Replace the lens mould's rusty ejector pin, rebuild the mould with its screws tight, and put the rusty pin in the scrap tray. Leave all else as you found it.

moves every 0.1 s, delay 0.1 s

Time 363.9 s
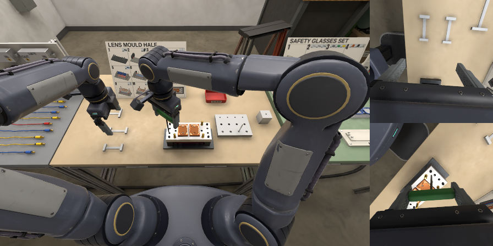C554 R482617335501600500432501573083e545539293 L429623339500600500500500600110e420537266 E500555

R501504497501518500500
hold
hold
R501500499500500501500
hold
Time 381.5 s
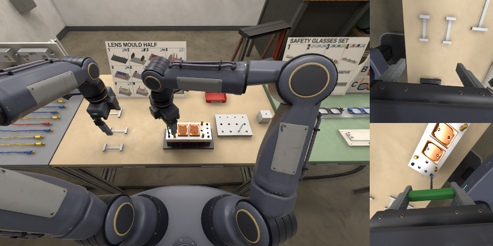C554 R482623334500600500542500409083e555551311 L429623339500600500500500600110e420537266 E500555

R501499499500561500500e493490488
R501499499500561500500
R501499499500561500500
R500499498500562500500
R501499498500561500500
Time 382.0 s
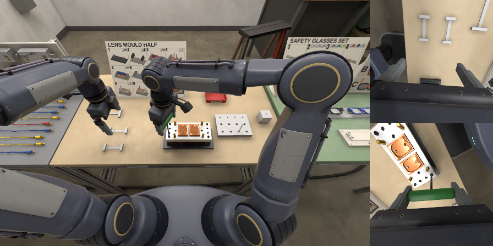C554 R482623334500600500447500415083e552546305 L429623339500600500500500600110e420537266 E500555

R501499499500561500500
R501499499500561500500e493494490
R500499499501561500500
R500499499501561500500
R500499498500562500500
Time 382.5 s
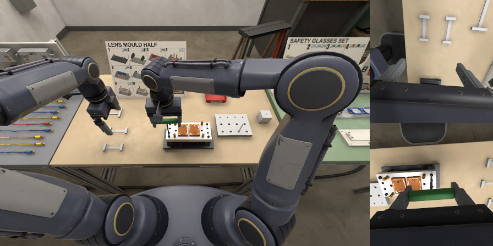C554 R482623334500600500402500519083e547541297 L429623339500600500500500600110e420537266 E500555

R501499499500561500500
R501500499500556500500
R501500499500537500500
R501501499
R501502499
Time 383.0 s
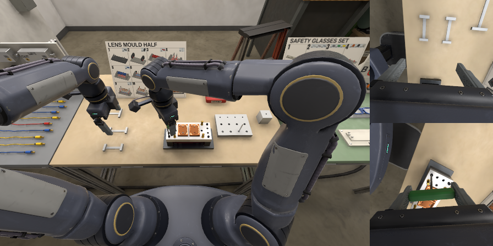C554 R482623334500600500451501587083e543539293 L429623339500600500500500600110e420537266 E500555

R501503499501500500500
R501502499
R501502499500496500500
R501501499499476500500
R501500499499454500500e509505513
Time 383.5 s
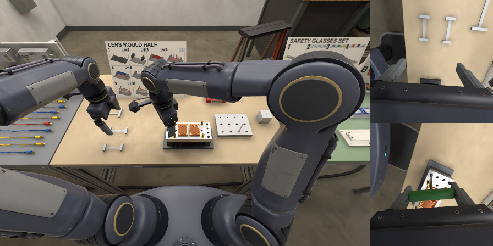C554 R482624334500600500447500585083e544540294 L429623339500600500500500600110e420537266 E500555

R501500499500441500500
R501500499500438500500
R501500499500440500500
R502500499499439500500
R502500499499439500500
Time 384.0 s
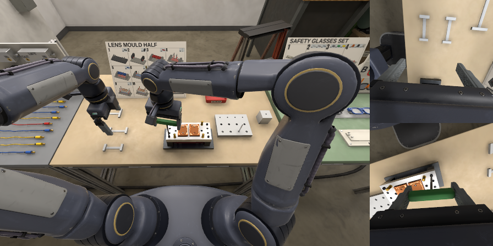C554 R482624334500600500400500508083e548542299 L429623339500600500500500600110e420537266 E500555

R501500499500440500500
R501500499500440500500e509510515
R501500499500439500500
R501500499500439500500
R501500499500438500500
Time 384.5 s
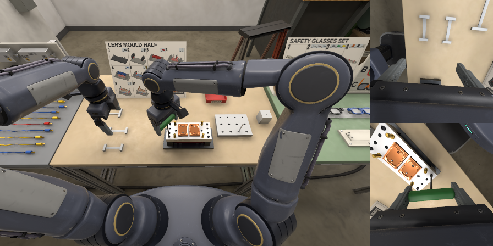C554 R482624334500600500446500416083e552547306 L429623339500600500500500600110e420537266 E500555

R501500499500438500500
R501500499500439500500e507514517
R501500499500438500500
R501500499500438500500
R501500499500440500500
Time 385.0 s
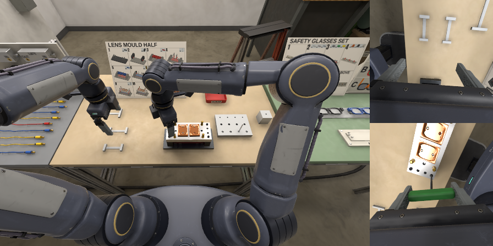C554 R482624334500600500552500414083e556553313 L429623339500600500500500600110e420537266 E500555

R500499499500440500500e504517516
R500499499500439500500
R501499499500439500500
R501500499500439500500
R501500499500439500500e502519515
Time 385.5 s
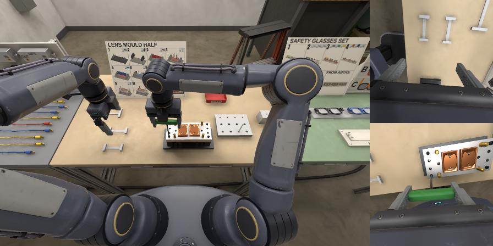C554 R482624334500600500599500517083e559562322 L429623339500600500500500600110e420537266 E500555

R501500499500439500500
R501499499500443500500
R501500499500462500500
hold
hold
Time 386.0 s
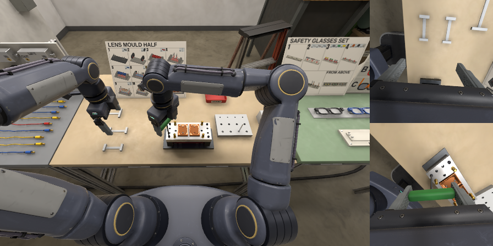C554 R482624334500600500551500586083e559568326 L429623339500600500500500600110e420537266 E500555

R500500499500500500500
hold
hold
R501496499
R501494499500504500500
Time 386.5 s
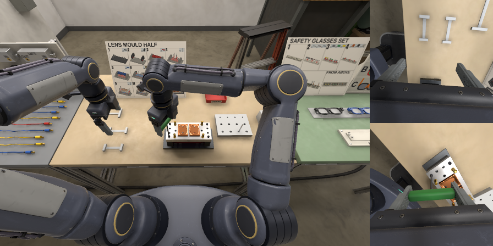C554 R481624334500600500550500586083e559568326 L429623339500600500500500600110e420537266 E500555

R501494499500524500500e500493495
R501497499501546500500e499488492
R501499499501559500500
R501499498500560500500
R501499499500561500500
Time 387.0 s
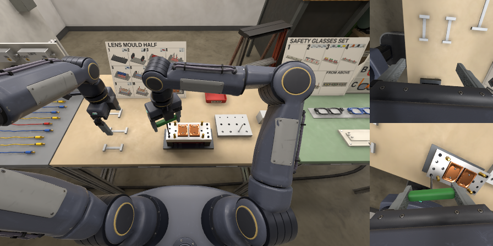C554 R482623334500600500596500528083e559562321 L429623339500600500500500600110e420537266 E500555

R501499499500561500500
R501499499500561500500e496486487
R501499499500561500500
R501499499501561500500
R501499499501560500500
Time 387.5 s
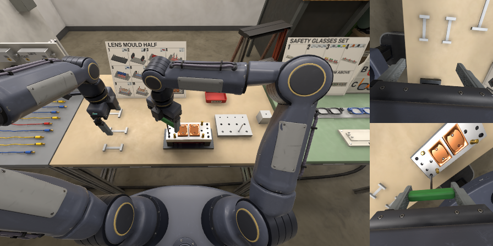C554 R482623334500600500568500427083e556553313 L429623339500600500500500600110e420537266 E500555

R501499499500560500500e494489488
R501499499500560500500
R501499499500562500500
R501499498500561500500
R501499498500561500500
